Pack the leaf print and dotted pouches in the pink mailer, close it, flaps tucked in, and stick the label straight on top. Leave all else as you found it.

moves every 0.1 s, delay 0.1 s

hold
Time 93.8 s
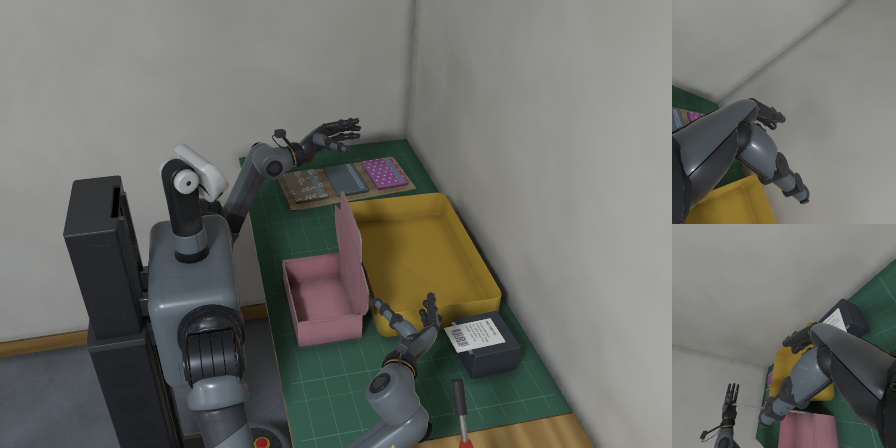C536 R532726493470484594590528534096t517487622i529606624m506607625r482607621e459783413 L509711635597489479479506402096t517513622i529394624m506393625r482393621e410792601

Lt500501500i500498499
Lt500508497i501491496m500495498r500498499
Lt500515492i502484491m500490494r499492495
Lt500519488i502479485m500482487r498485490
Lt500516488i502483487m500482486r498483488
hold
Lt500505496i501496495m500493495r499492494
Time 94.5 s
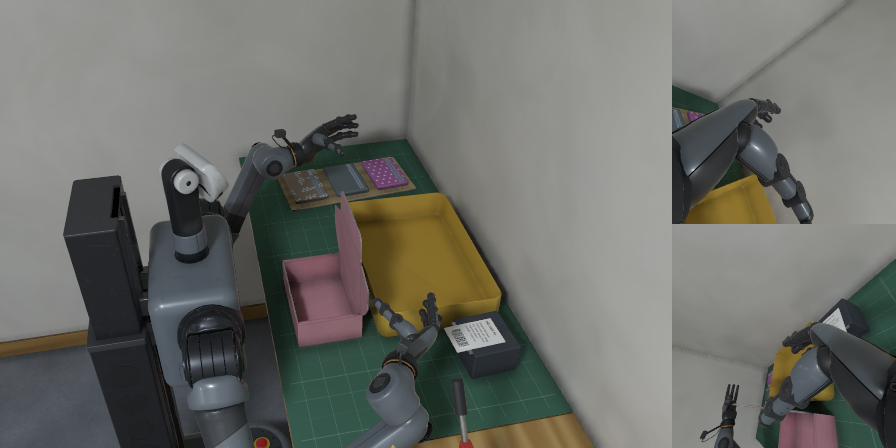C536 R532726493470484594590528534096t517487622i529606624m506607625r482607621e459783413 L509711635597489479479506402096t517532610i531374611m506376613r481379612e410792601

Lm500497498r499495495
hold
R497501499 Lr500498498
R492502497499500501500
R484503492497500501500
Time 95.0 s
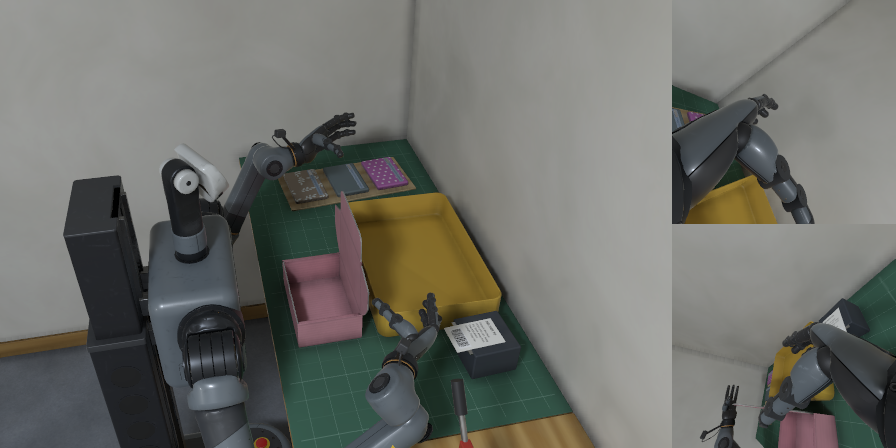C536 R532726493470484594590528534096t517487622i529606624m506607625r482607621e459783413 L509711635597489479479506402096t517536608i532370606m506369608r480370604e410792601

R477506486496500502500
R472509479496500502500
R469512474497500502500
R470514469498499501500
R473514464
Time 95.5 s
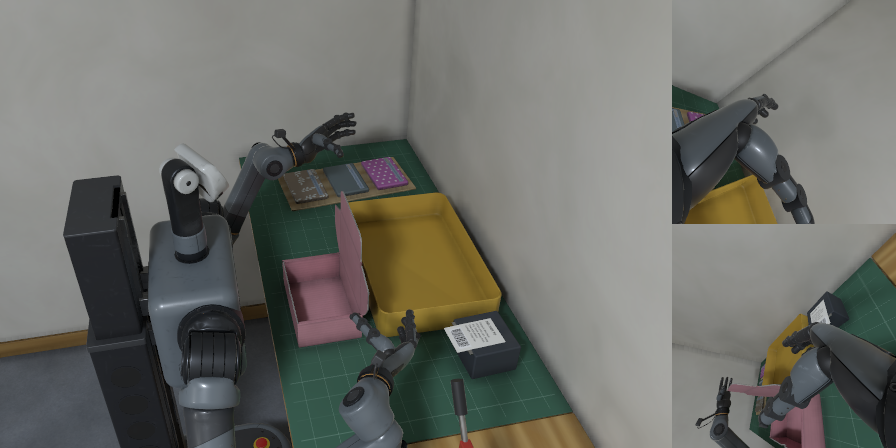C536 R519730484471489595589534531096t517487622i529606623m506607625r482607621e443782409 L509711635597489479479506402096t517536608i532370606m506369608r479369604e410792601

R476514462
R477515461502499499500
R476514460503499498500
R475513460503499498500
R476512464503499498500
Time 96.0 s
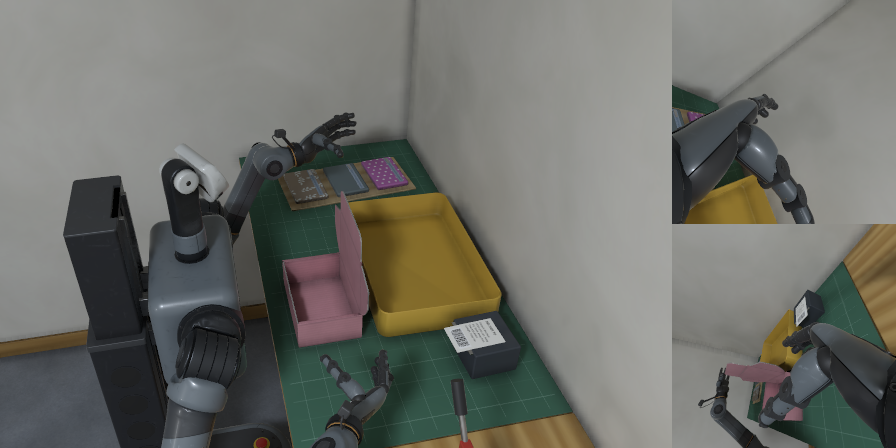C536 R505738464471488595589533532096t517487622i529606623m506607625r482607621e422784415 L509711635597489479479506402096t517536608i532370606m506369608r479369604e410792601

R479510469503499498500
R484508476503499498500
R489506483
R494503491
hold
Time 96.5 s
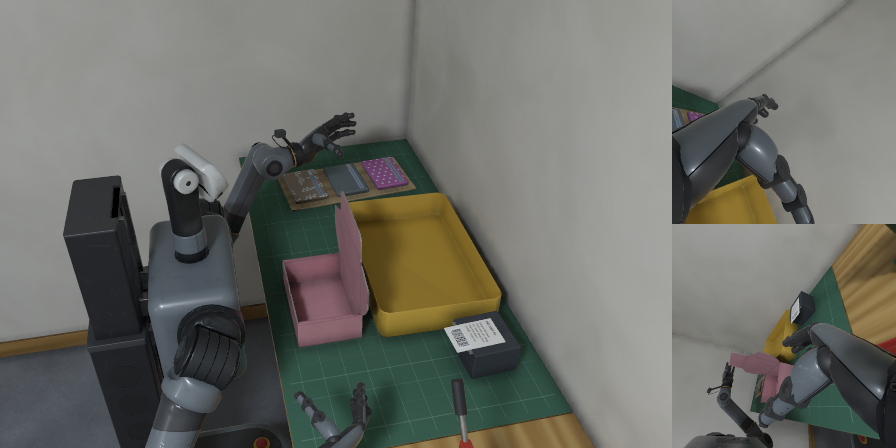C536 R495743449470484594590529533096t517487622i529606623m506607625r482607621e412784421 L509711635597489479479506402096t517536608i532370606m506369608r479369604e410792601

hold
R500500500
hold
L500498498499502499500
L501494495497504497500e500499502
L502491491495506495500e500498504
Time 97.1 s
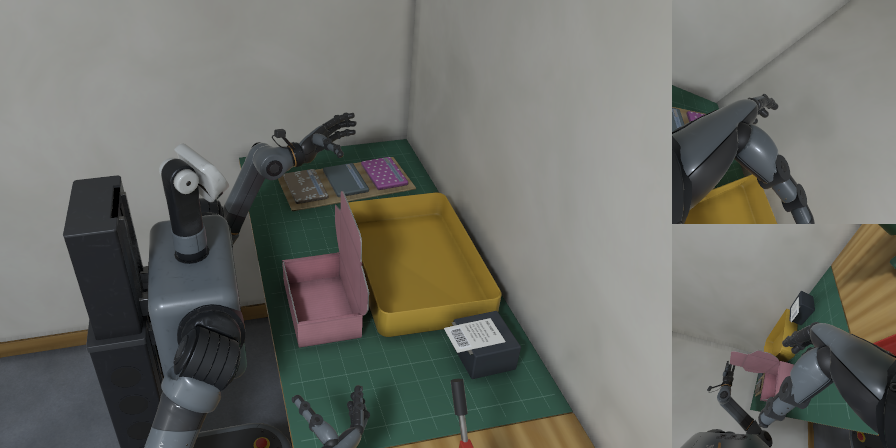C536 R495743448470484594590529534096t517487622i529606623m506607625r482607621e412783421 L509711635597489478478506403096t517536608i532370606m506369608r479369604e410792601

L502487488493508493500e501497505
L502484486491511491500e501497507
L501481483488514489500e501496508
L499478482485516488500e501495509
L497474482483518487500e501493511
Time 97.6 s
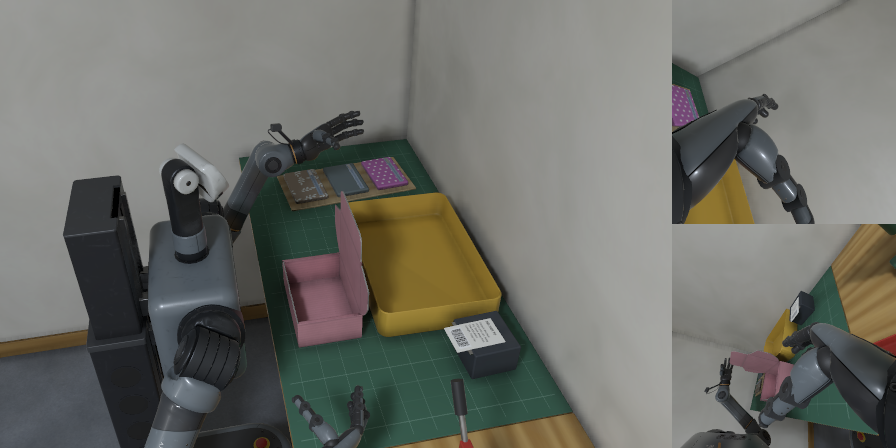C536 R495743448470484594590529534096t517487622i529606623m506607625r482607621e412784421 L510703627589471464461495408096t517536608i532370606m506369608r479369604e410790604

L496472483480521487500e502492512
L494471485477523487500e502492512
L492469488474524487500e502491513
L490468492471526488500e502490514
L490468498468528489500e503489514
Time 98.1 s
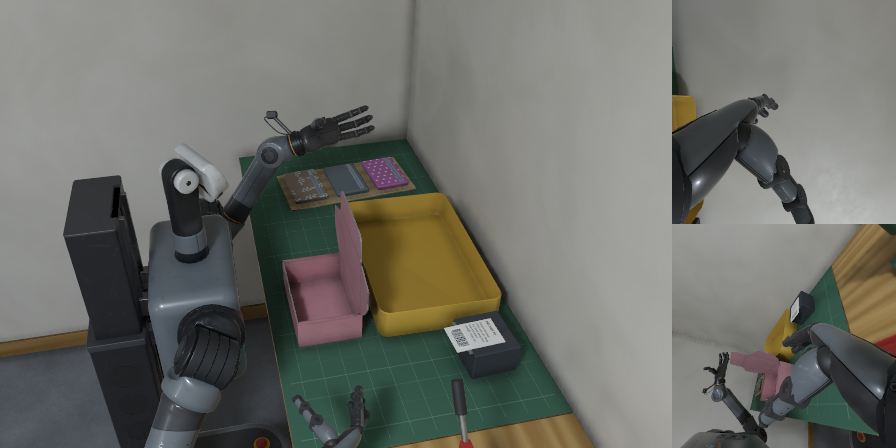C536 R495743448470484594590529534096t517487622i529606623m506607625r482607621e412783421 L506686618560435454426477436096t517536608i532370606m506369608r479369604e411785611

L491469505465529490500e503488514
L493472512462529491500e503487515
L496474519460530493500e503486515
L501477525458531495500e504485515
L506482530456531497500e504484514
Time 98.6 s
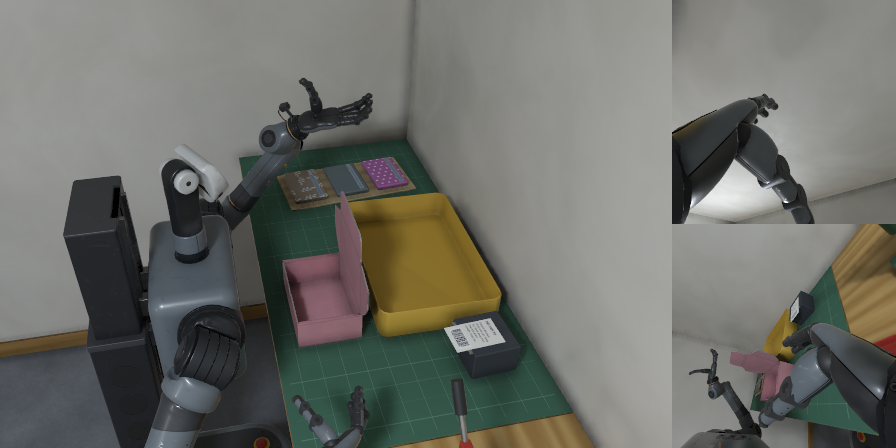C536 R495743448470484594590529534096t517487622i529606623m506607625r482607621e412784421 L500669623528405486404471505096t517536608i532370606m506369608r479369604e413778620

L512489535454531499500e503483514
L518495538453530501500e502482514
L524501540452528502500e502481514
L528508541451526503500e502479514
L532517541451524505500e502480513
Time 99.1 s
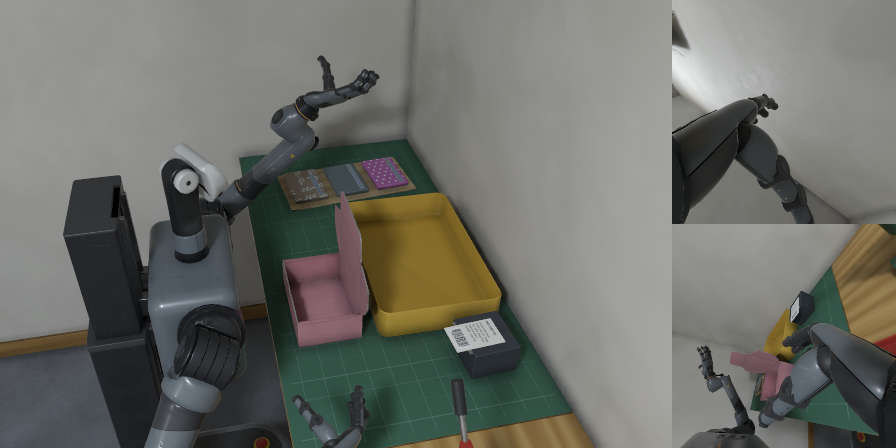C536 R495743448470484594590529534096t517487622i529606623m506607625r482607621e412783421 L508664645537421549427508568096t517536608i532370606m506369608r479369604e415768627

L531523542450520506500e501480511
L532532542450515508500
L530540542451510510500
L525547543453505511500e501482508
L519554541456500513500e503484507
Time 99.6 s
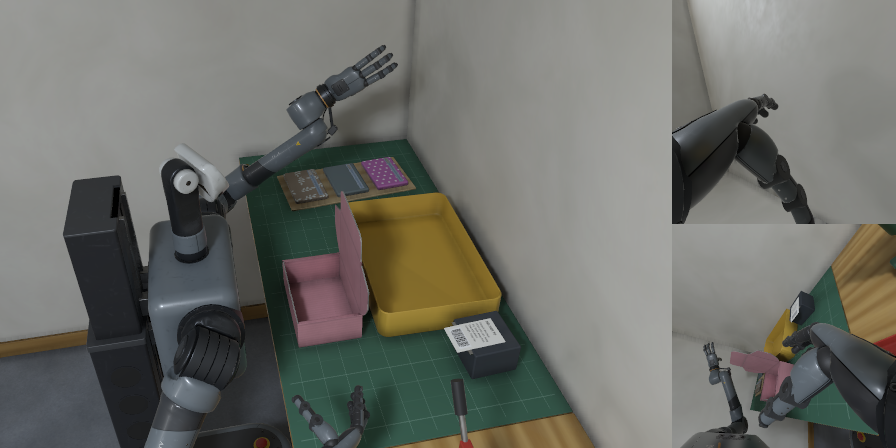C536 R495743448470484594590529534096t517487622i529606623m506607625r482607621e412783421 L526680669564490576445563555096t517536608i532370606m506369608r479369604e416757634

L513560536458497516500e502485506
L506563531461495519500e502486505
L499563523464495520500e502488504
L493561515468495521500e501488504
L488556507471496521500e501488504
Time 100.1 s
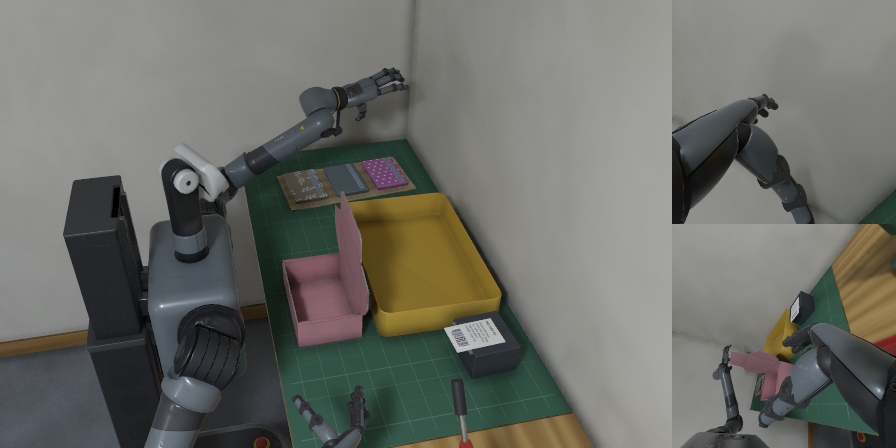C536 R495743448470484594590529534096t517487622i529606623m506607625r482607621e412783421 L532715687552562559424565498096t517536608i532370606m506369608r479369604e418750636

L485548500475498520500e501489503
L484541495478499518500e501492502
L483534492480500517500
L484528491482500515500
L485521490486501513500
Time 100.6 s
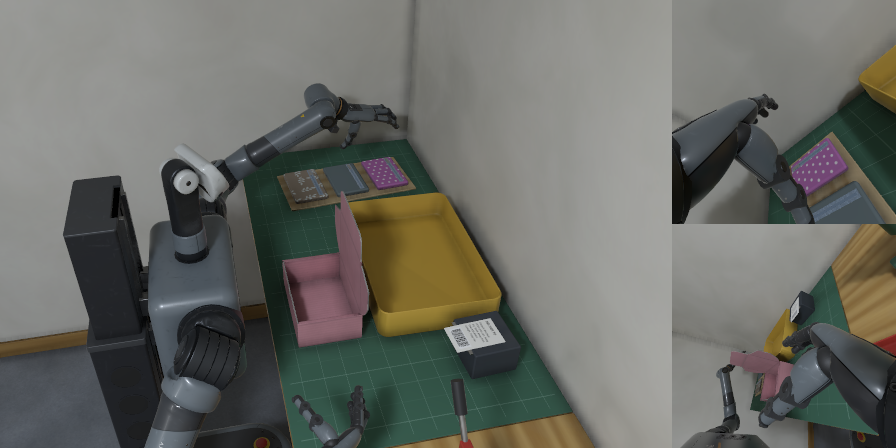C536 R495743448470484594590529534096t517487622i529606623m506607625r482607621e412784421 L523742686521595523407527473096t517536608i532370606m506369608r479369604e418745638

L487516490488501510500
L489511492490501508500
L492507494493501506500
L495504496496501504500
hold
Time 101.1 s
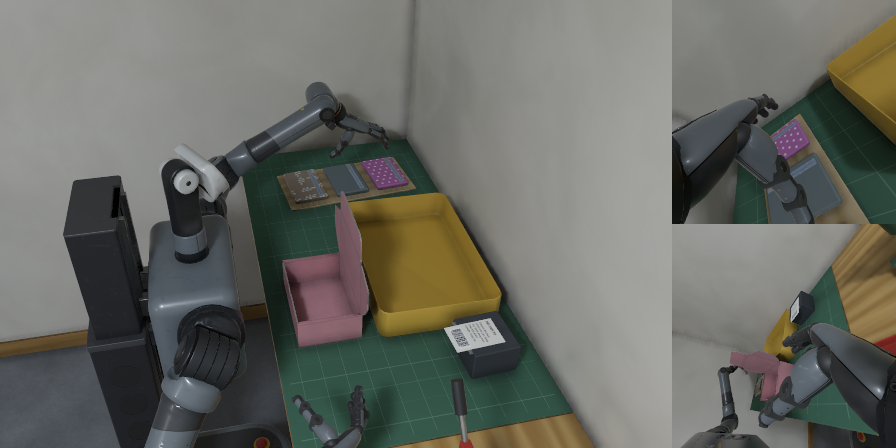C536 R495743448470484594590529534096t517487622i529606623m506607625r482607621e412784421 L516750680504600502404504472096t517536608i532370606m506369608r479369604e419743638

hold
L501501500t500501499m500501501r500501501
L504503504t500496502i499505504m500505504r501505505
L508505508t500495505i499507507m500508507r501507507
L515509514t500491508i499511509m500510508r501510508
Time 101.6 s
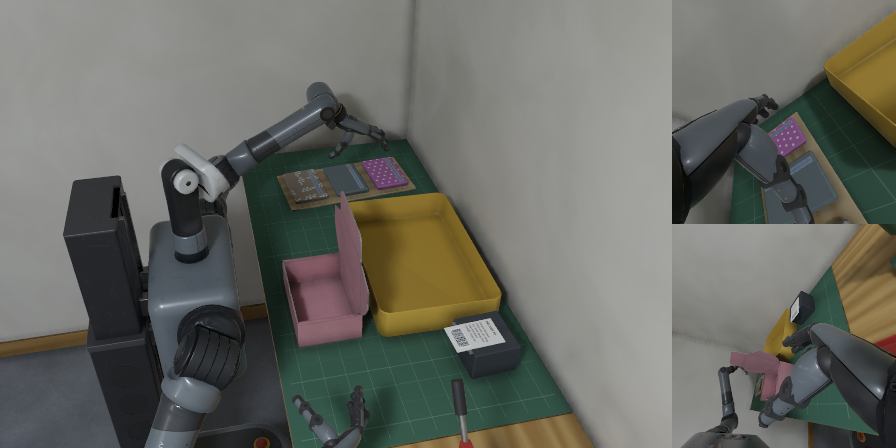C536 R495743448470484594590529534096t517487622i529606623m506607625r482607621e412784421 L516751680502600501404502472096t517535608i532372607m506371609r480371605e420743638

L522514520t500494506i499506505m500506505
L529517527t500491505i499507505m500506504r501506504
L532519530t500491504i499506504m500505504r501505504
L530518528i499506504m500505504r501505503
L526515524t500498501i500502501m500501500r500505503
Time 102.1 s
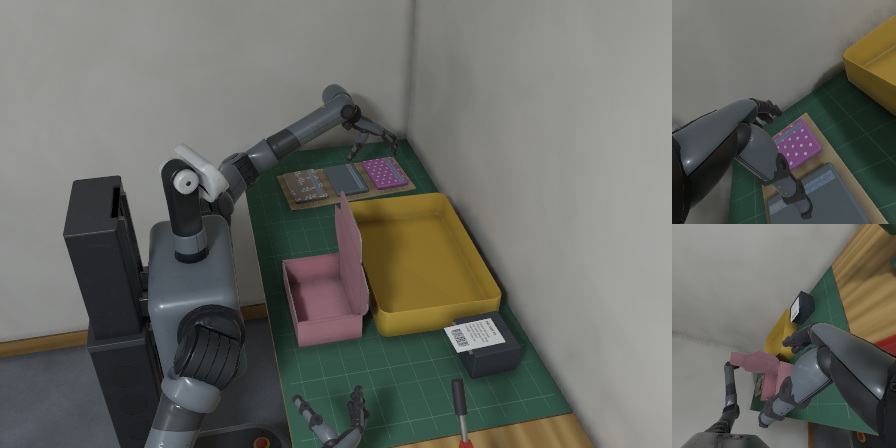C536 R495743448470485594590529534096t517487622i529606623m506607625r482607621e412784421 L528759692501600500404501472096t517523617i530384618m506382618r481382615e435740638

L519511518t500502499i500504502m500502500
L513507511t500506497i500502501m500503501
L506503505t500500499
hold
Lt500497501
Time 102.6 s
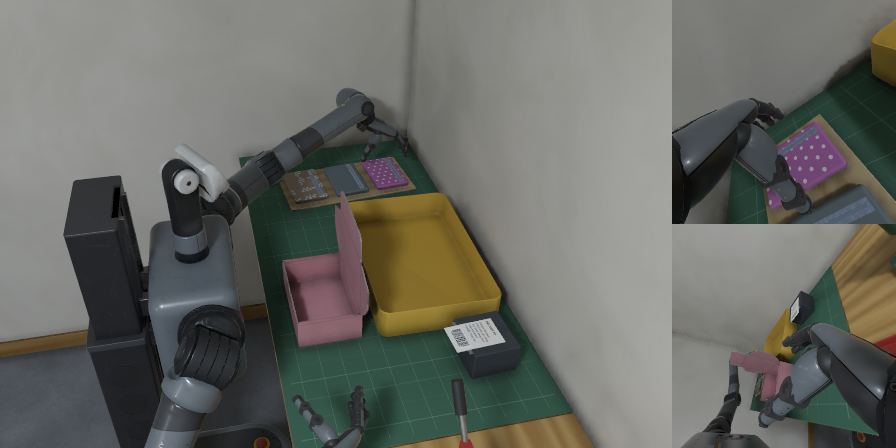C536 R495743448470484594590529534096t517487622i529606623m506607625r482607621e412784421 L537764700502600500404502472096t517523617i530388620m506387621r481387618e451736634

Lt500494502i500504501m500502501
L501501501t500491503i500506502m500503501
L503502507500499500500t500495502i500503501m500502501
L506505512t500502499i500497499m500499499r500499500
L505516511500499500500t500506498i501494498m500497499r500499499
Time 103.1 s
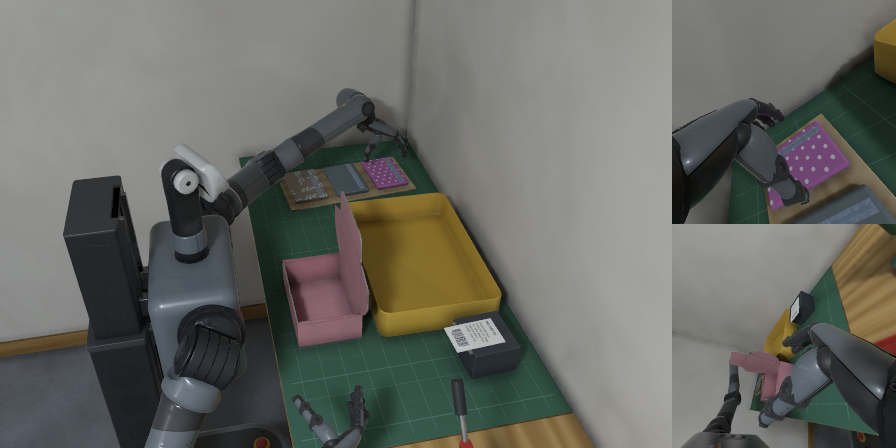C536 R495743448470484594590529534096t517487622i529606623m506607625r482607621e412784421 L537765701502600500404502471096t517513620i529393622m506389622r481387618e453736633

L504527508t500506498m500497499
L501531505501499500500
L500529502
L500523500
L501516500
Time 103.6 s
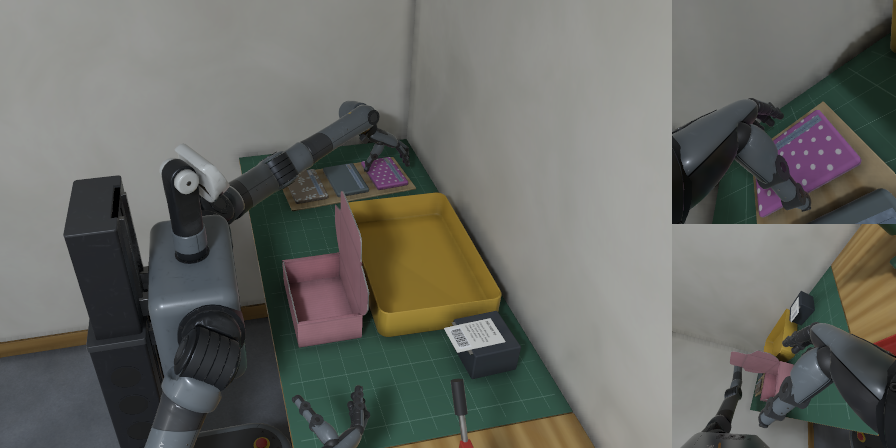C536 R495743448470484594590529534096t517487622i529606623m506607625r482607621e412784421 L539778705502600501405502470096t517520618i530387620m506386621r481386617e460736630

L500513500
L500511500
L500507500
L500504500t500499500
hold
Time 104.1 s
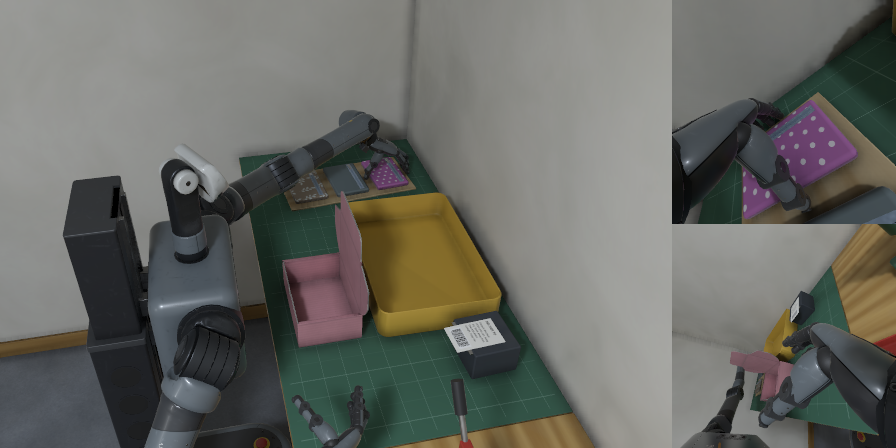C536 R495743448470484594590529534096t517487622i529606623m506607625r482607621e412783421 L539783705502600501405502470096t517521618i530387620m506386621r481386617e461737629

hold
hold
L500502500t500499501
L500500500t500498502i500504502m500502502r500501501
L499499500t500498501i500503501m500501500r500504503
L499498500t500491503i500507503m500504501r501507504
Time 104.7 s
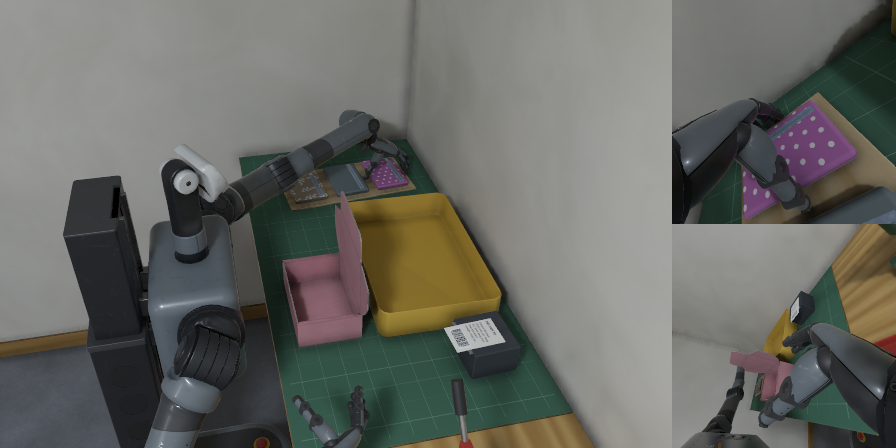C536 R495743448470484594590529534096t517487622i529606623m506607625r482607621e412784421 L539783705502600501405502470096t516520618i530389621m506386621r481387617e461738629

Lt500485504i499509503m500506501
L499499500t500484504i499509503
Lm500503501r500502500
Lt501490503m500502501r500502500
Lr500503501
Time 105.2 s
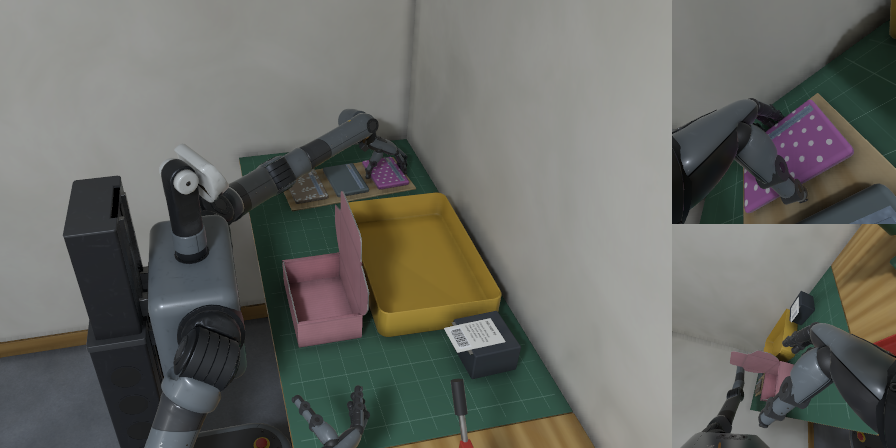C536 R495743448470484594590529534096t517487622i529606623m506607625r482607621e412784421 L539782705502600501405502470096t516512621i529394623m506392622r482393621e459739630

Li500508503m500502501r500504501
Lt501489503
hold
Lt501488503i499510503m500502501
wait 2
L500499500
L500495500
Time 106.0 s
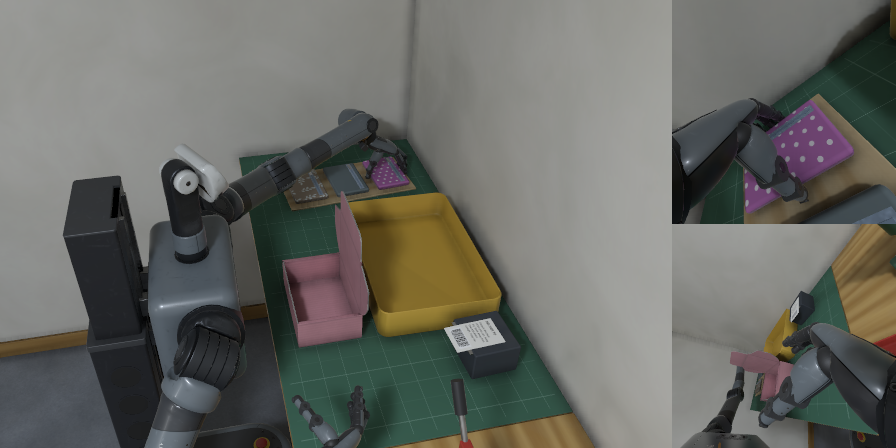C536 R495743448470484594590529534096t517487622i529606623m506607625r482607621e412784421 L539782705502600501405502470096t516513621i529393623m506393623r482394621e459739630

L500487501
L500479500
L500474499
L500474500
L500479500
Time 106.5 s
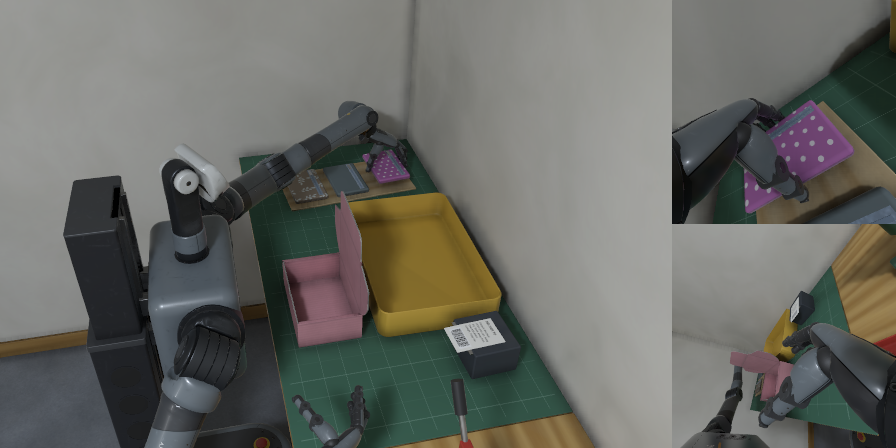C536 R495743448470484594590529534096t517487622i529606623m506607625r482607621e412784421 L539774705502600501405502470096t517512622i529393623m506393624r482394621e458736631

L500485500
L500492500
hold
hold
B499500500
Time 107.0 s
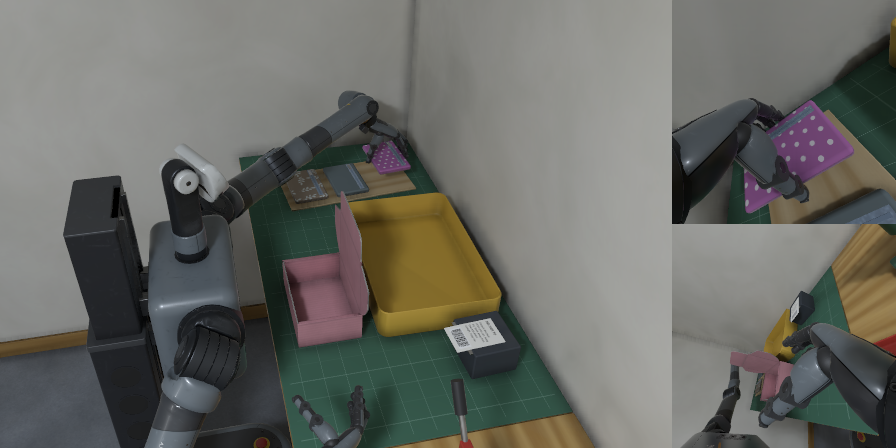C536 R495743448470484594590529534096t517487622i529606623m506607625r482607621e412784421 L539768705502600501405502470096t517512622i529393623m506393624r482394621e459732631

B493500498
B481500495
Lt500489502m500501500r500505501 B468500492
B456500489
B447501487
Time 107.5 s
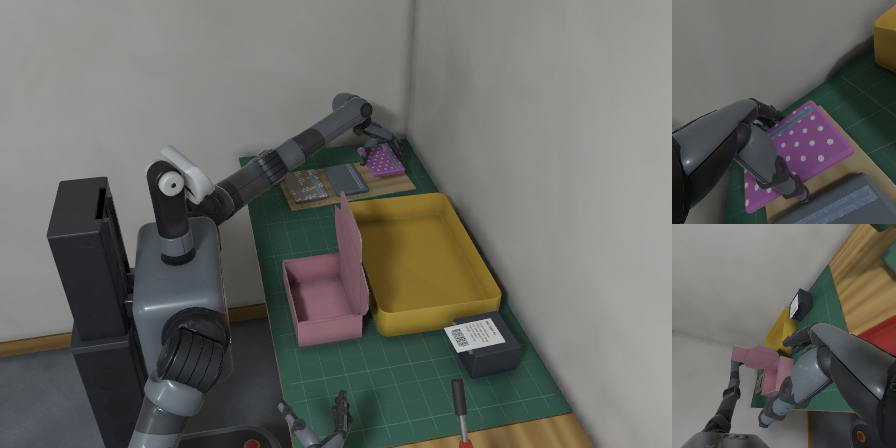C536 R485743445471484594590529533096t517487622i529606623m506607625r482607621e403784420 L532768701502600501404502472096t517512622i529393623m506393624r482394621e453732629

B441501484
B438501484
Lt499491502i499512504r500506502 B438501486
B442501487
B449501488
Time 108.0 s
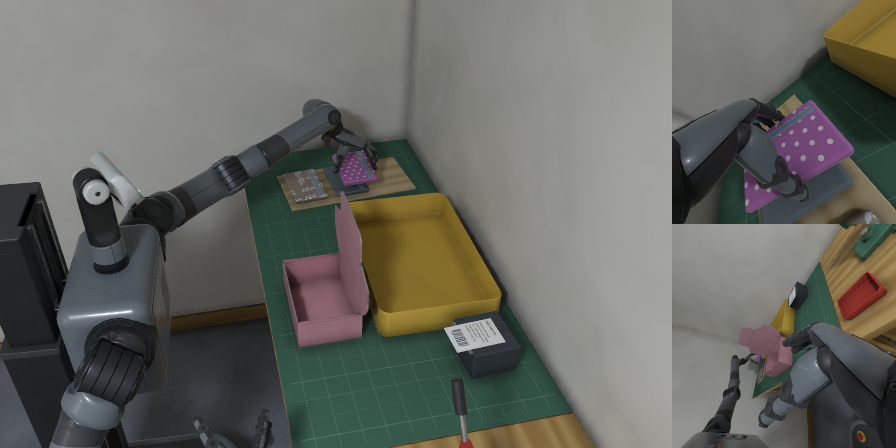C536 R448743435476484596592528527096t517487622i529606623m506607625r482607621e367784415 L511767688502600501403502477096t517512622i529392623m506393623r482394621e429732621

Lm500501500r500504501 B458500490
B469500493
B483500496
hold
hold
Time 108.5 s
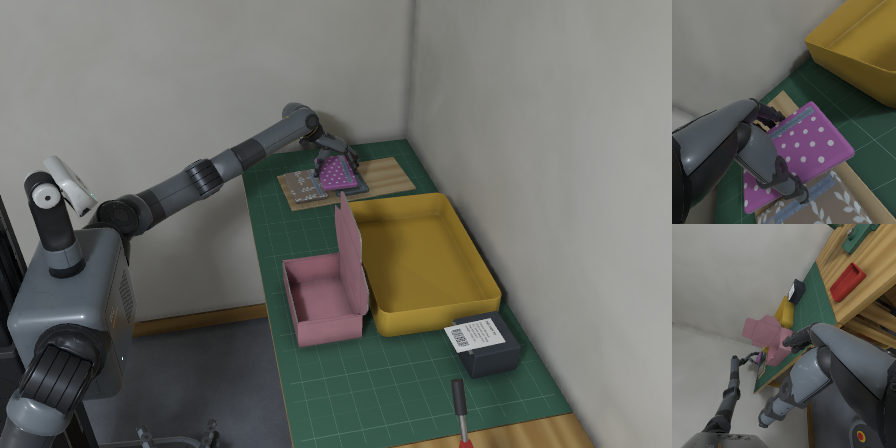C536 R429743431479485597593528524096t517487622i529606623m506607625r482607621e345784413 L499767682502600501402503480096t516513621i529393623m506393624r482395621e413733616

hold
hold
hold
hold
hold
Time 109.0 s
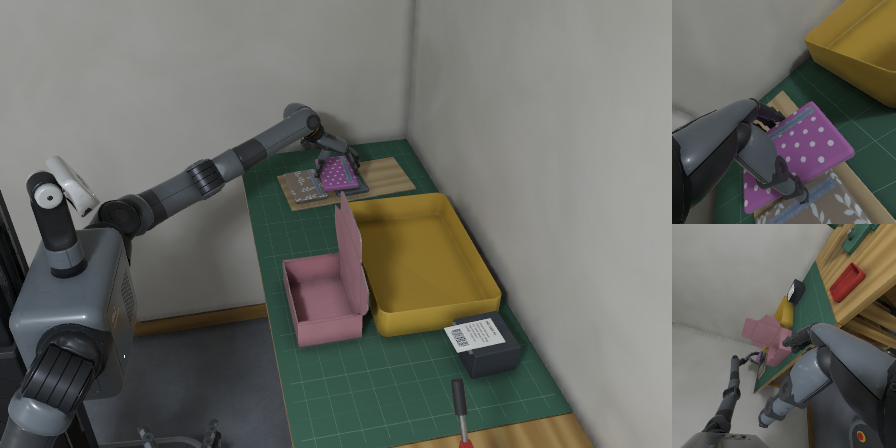C536 R430743431479484597593529525096t517487622i529606623m506607625r482607621e345784413 L499768682502600501402502480096t516513621i529393623m506393623r482395621e413732616

hold
hold
L497497495
L493494489499501501500
L486489481498501502500
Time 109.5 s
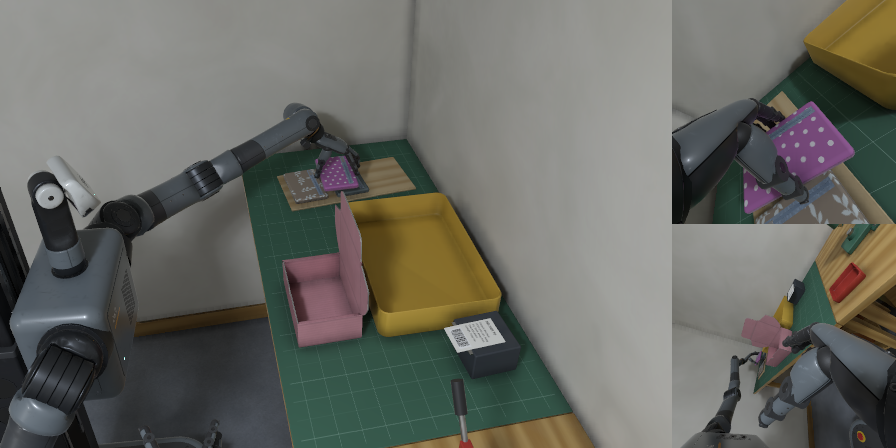C536 R430743431479484597593529525096t517487622i529606623m506607625r482607621e345784413 L499767681502600501402502480096t516513621i529393623m506393623r482394621e411734617

L481484473497501502500
L476482464496502503500
L474480459495503503500
L475480456495502503500
L476481454496502503500
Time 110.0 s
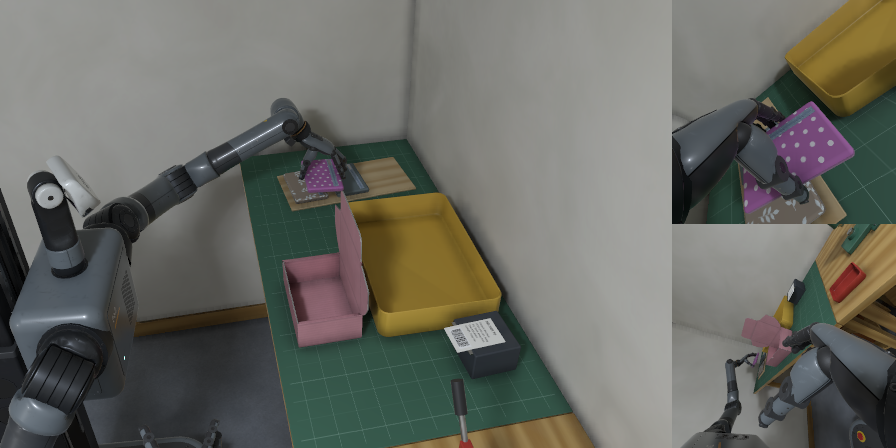C536 R430743431479484597593529525096t517487622i529606623m506607625r482607621e345784413 L488758663498600495401497483096t516513621i529393623m506393623r482394621e393742625

L478484452496502503500
L480486451496501503500
L482488450496501502500
L484489449496500501500
L487492447496500501500m500499500r500505501
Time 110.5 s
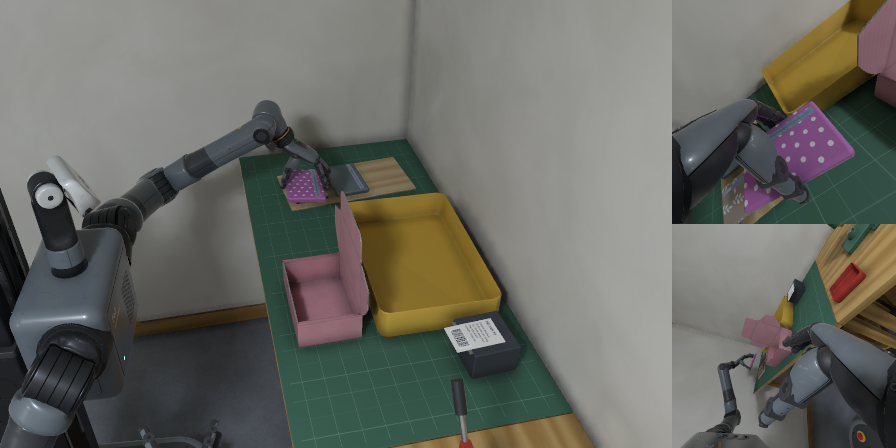C536 R430743431479484597593529525096t517487622i529606623m506607625r482607621e345784413 L477750637494599490401493485096t516513621i529393623m506393623r482394621e379745627

L489494446496500501500
L492495446t501490502m500502501r500504501
L495497446497500500500
L498499445497499499500
L500501445497499498500
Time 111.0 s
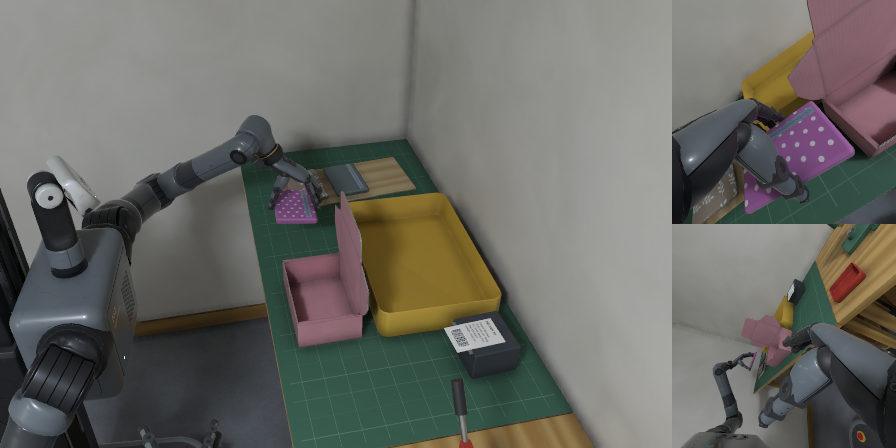C536 R430743431479484597593529525096t517487622i529606623m506607625r482607621e345784413 L472748608494599486401492485096t517512622i529392623m506393624r482394621e377749626

L503502446498499498500
L506503447498499498500
L510505447498499497500t499491502i499513504r500505501
L512507447498498497500
L514508448498498497500
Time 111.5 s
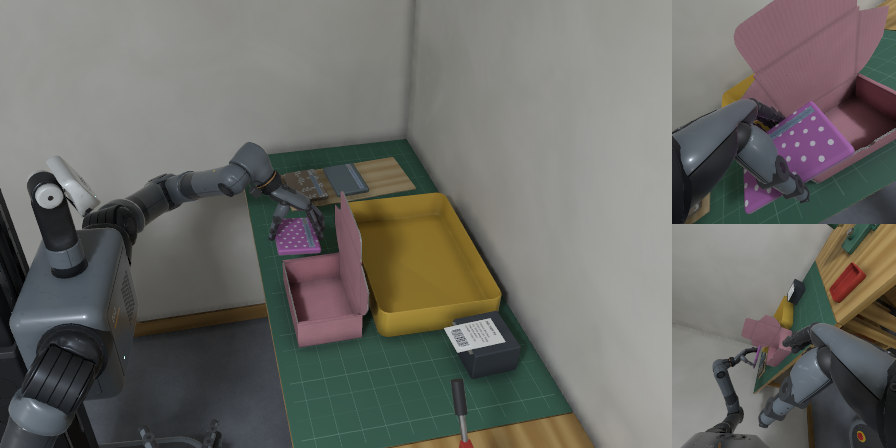C536 R430743431479484597593529525096t517487622i529606623m506607625r482607621e345784413 L475750578499599483402496483096t517513622i529392623m506393624r482395621e384749625

L516508450498498496500t499491502i500512503r500504501
L516508455498498496500
L514507462499499497500
L510505473499499497500
L506503483i500510503
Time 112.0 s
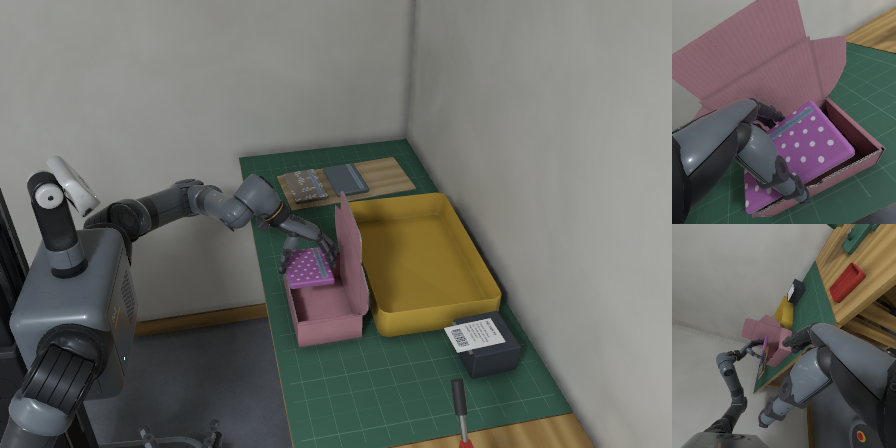C536 R430743431479484597593529525096t517487622i529606623m506607625r482607621e345784413 L483754554505598481402501479096t516513621i529394623m506394624r482395621e400749620

L503501492
hold
hold
hold
L502504501
L505508501
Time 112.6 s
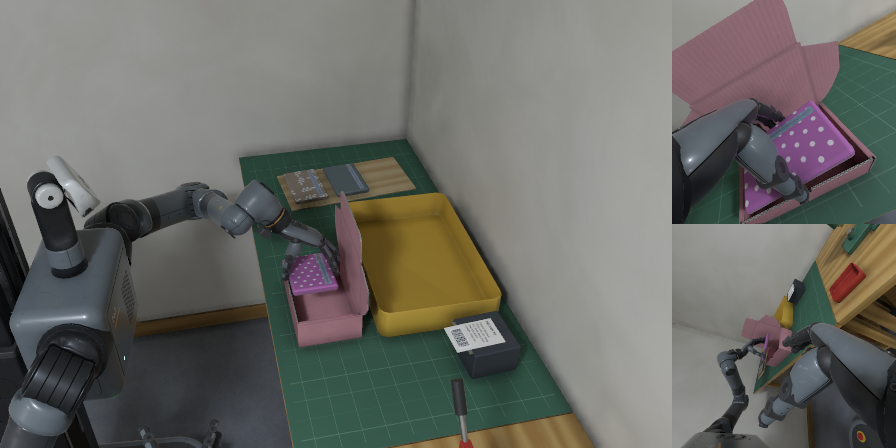C536 R430743431479484597593529525096t517487622i529606623m506607625r482607621e345784413 L484754551507598480402502479096t516513621i529394623m506394624r482395621e404750618

L507513501
L507517502
L505521501
L502522500
L500525500
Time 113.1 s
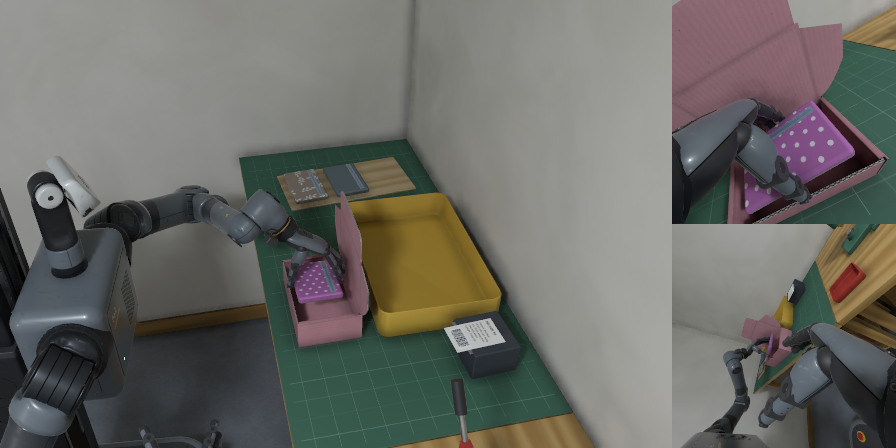C536 R430743431479484597593529525096t517487622i529606623m506607625r482607621e345784413 L488762552506598481402502479096t516513621i529394623m506394624r482395621e402753617

L500526500
L500526500
L499530499t501485503i500507502r500502500
L500532499t500483504i500506502
L502530500r500501500
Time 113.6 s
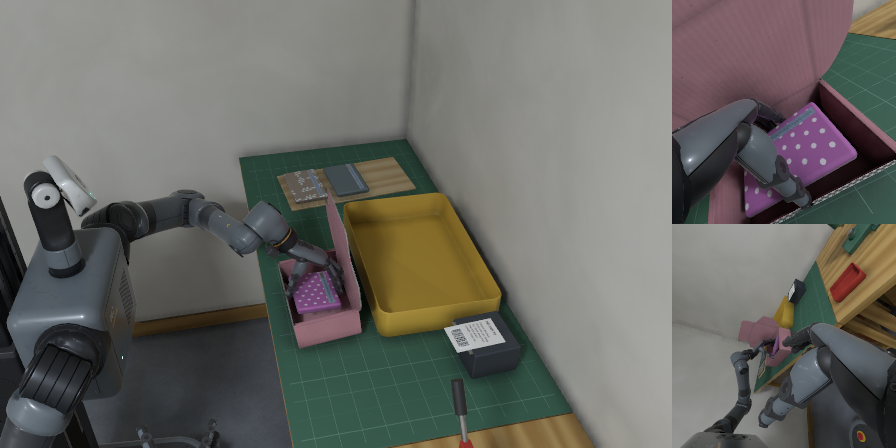C536 R429743431479484597593528525096t517487622i529606623m506607625r482607621e345783413 L487770552505598479402500479096t517518620i529397624m506395625r482397622e400756617

Lt500483505i499513504m500506501r500503501
L500500500500499496500t500484504i499517505
L498497500500499497500
L500499500500500498500i499513503m500503500
Lt502479507i499511503r500502500
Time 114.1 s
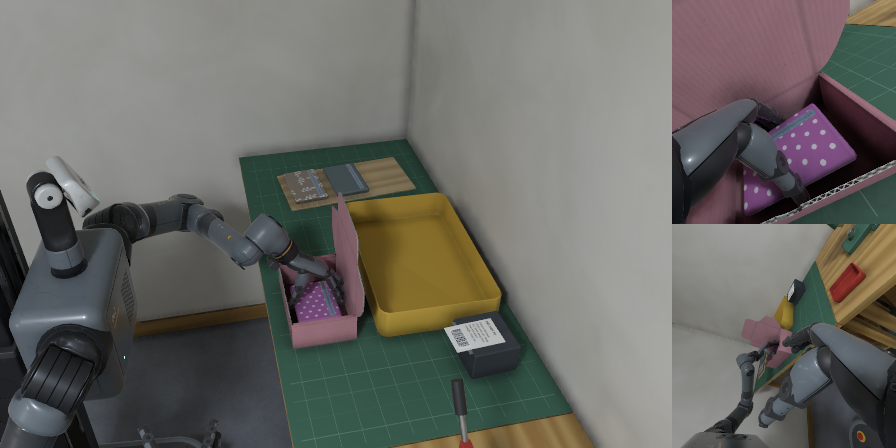C536 R430743431479484597593528525096t517487622i529606623m506607625r482607621e345784412 L487778552506598480402502478096t516517619i529396624m506397625r482397622e397759617

hold
hold
hold
Lt502471507i499516504m500505501r500504501
Lt502474506i499514503m500504500
L500499500500500501500t501488504i499507502m500502500r500502500
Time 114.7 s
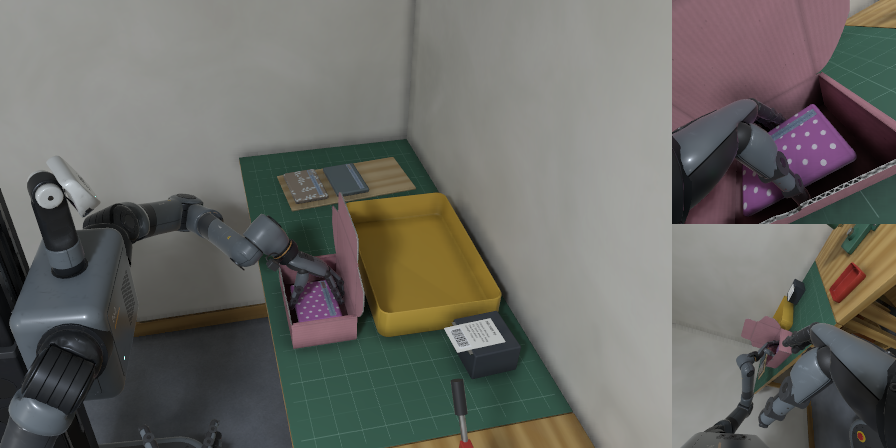C536 R430743431479484597593529525096t517487622i529606623m506607625r482607621e345784413 L488778552507598480402503479096t516516620i529396624m506397625r482397621e397759617

Lt500501500i500500501m500500499r500499500
L500500500i500499500m500498500
Lt500501499i500498499m500497500r500498500
Lt500502499i500498499m500497500r500497500
Lt500503498i500497499m500496499r500497500
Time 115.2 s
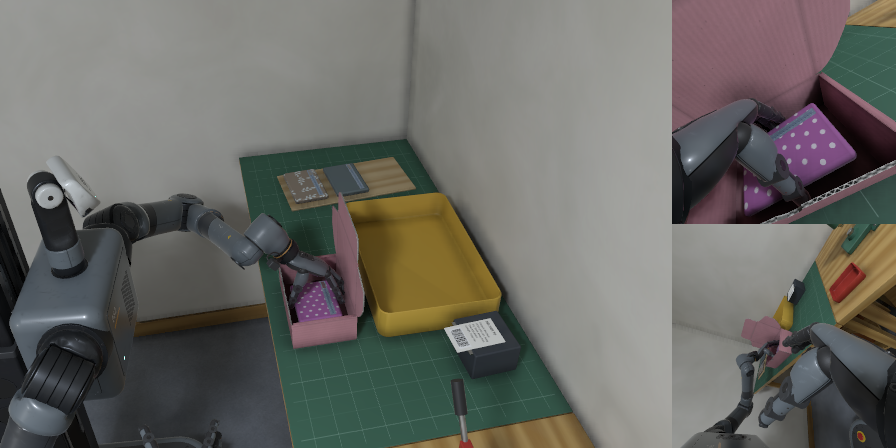C536 R430743431479484597593529525096t517487622i529606623m506607625r482607621e345784413 L488778552506598480402502479096t516517620i529394623m506396625r482396621e397759617

Lt500507497i500496498m500495498r500497499
Lt500508496i500498499m500494498
Lt500512495i500505502m500499500
Lt500502499i500507502m500502500r500505501
Lt500497501i500507502m500503500r501508501
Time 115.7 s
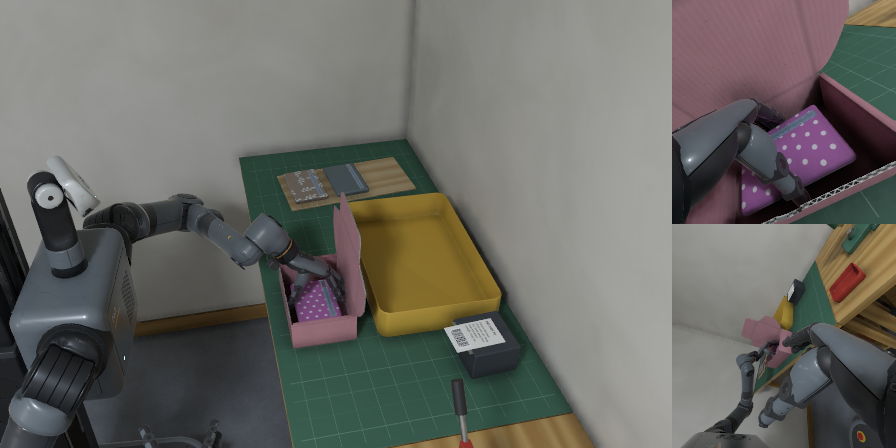C536 R430743431479484597593529525096t517487622i529606623m506607625r482607621e345784413 L488778552507598480402502479096t516518620i529394623m506396625r482392620e397759617

L499500500t501500500i500502501m500500499
L500499500i500499500m500499500r500500499
L500498500t500503499i499507502m500502500r500501500
L500497500t499493503i499514503m500505501r500503501
Lt499490504i499514503m500505500r500504501
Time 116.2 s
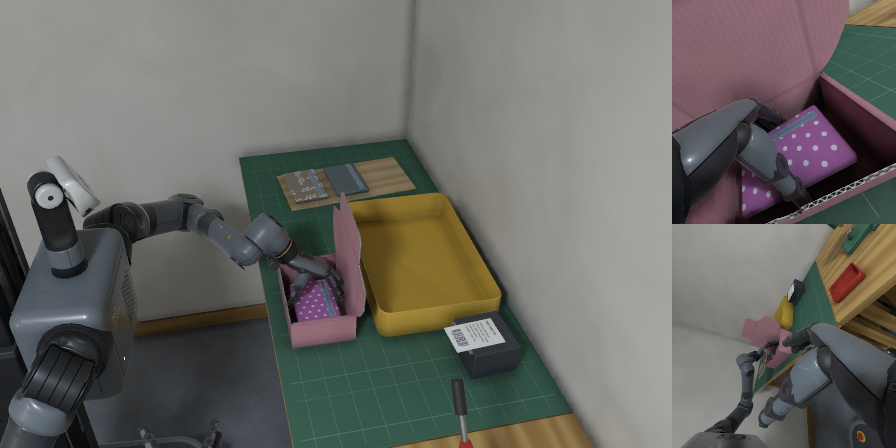C536 R430743431479484597593529525096t517487622i529606623m506607625r482607621e345784413 L488778552506598480402502479096t517520619i529397625m506399625r482398621e397759617

L500498500t500494502i500506501m500501500
Lt502488503i499510499m500506499r500501500
Lt502491502i499508499
Lt502483505i499510500m500507499
Lt501473507i499516501m500510500r500502500
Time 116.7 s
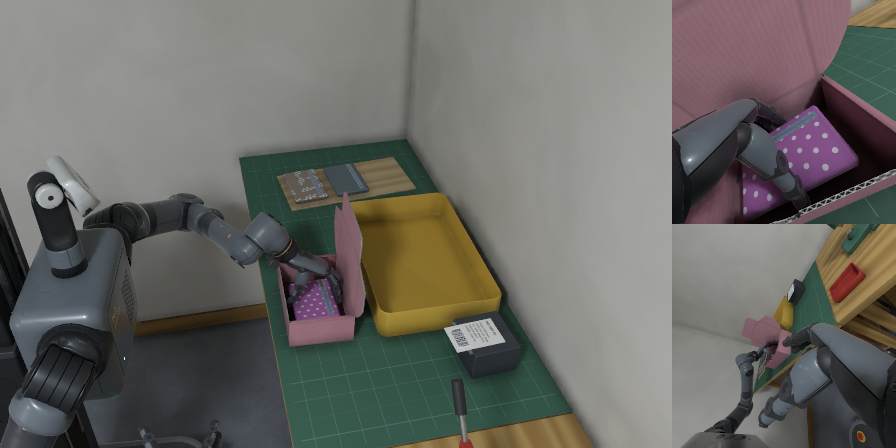C536 R430743431479484597593529525096t517487622i529606623m506607625r482607621e345784413 L488777552506598480402502479096t516521617i528403624m506402625r483401621e397759617

Lt500470508i499518501m500511500r500503500
Lt500482502i500501503m500496502r500498501
Lt500512498i502481500m500487500r500496500
Lt500519498i502479498m500485500r499493499
hold
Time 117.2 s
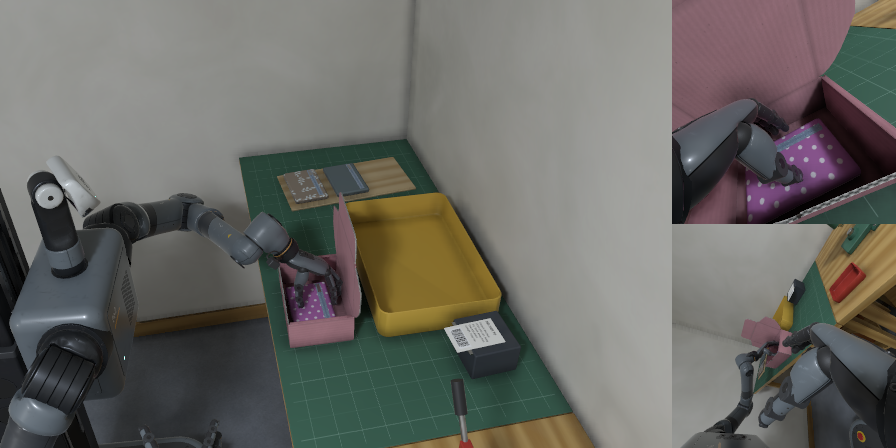C536 R430743431479484597593529525096t517487622i529606623m506607625r482607621e345784413 L488777552506598480402502479072t517495625i528409627m506404626r483400622e397759617

Lm500495499
Lm500497499r500499500
Lm500497499
hold
hold
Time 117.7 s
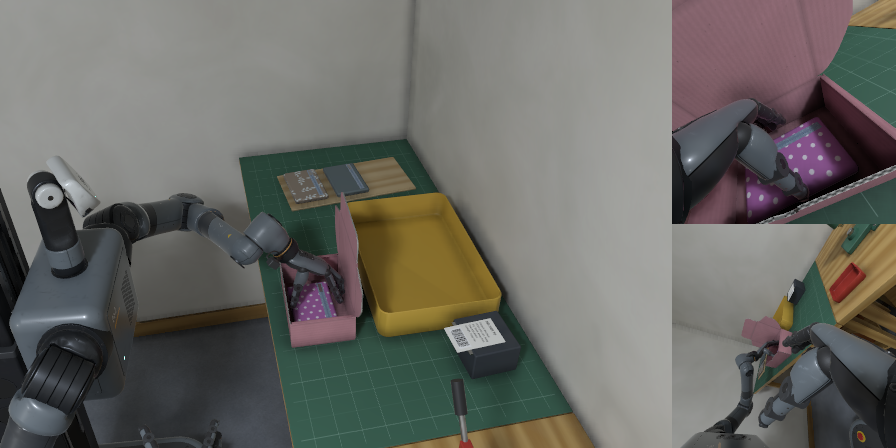C536 R430743431479484597593529525096t517487622i529606623m506607625r482607621e345784413 L488777552506598480402502479096t517511623i529398625m506394624r482395621e397759617

hold
L500495500
L500489500m500500501
L500490500m500501500
hold
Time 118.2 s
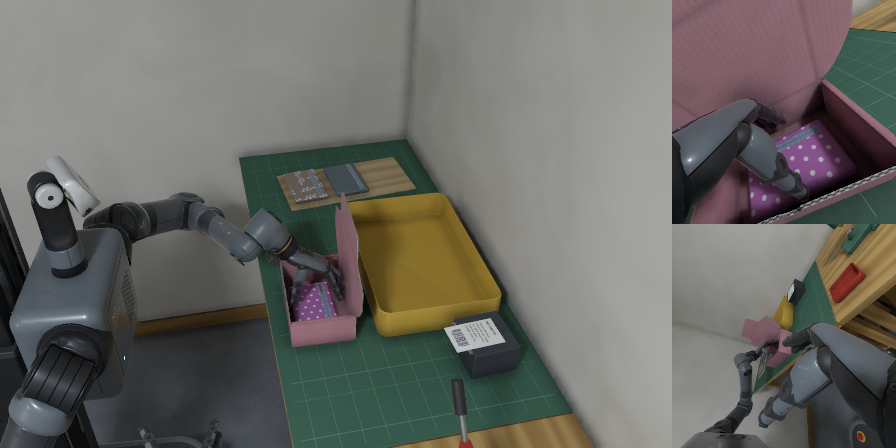C536 R430743431479484597593529525096t517487622i529606623m506607625r482607621e345784413 L488774552507598480402502479096t517511623i529398625m506393625r482395621e398758617

Lm500501500
L500499500t500501500i500497499
L497484503
L493464507t500501500m500499500r500499500
L489459515500500501500
L487467522500500502500
